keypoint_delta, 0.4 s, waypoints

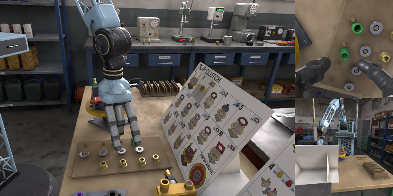R -96 381 601, 0 100 0, 44 1 -90, 45, tips 0 -36 176, 30 124 157, 0 33 179, -30 122 159. Base. Camera 1308, 2 41 91, 100 -4 0

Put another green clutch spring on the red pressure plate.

R500516498505500490495500510t500505500i500500500m500494500r500502498 B500500499
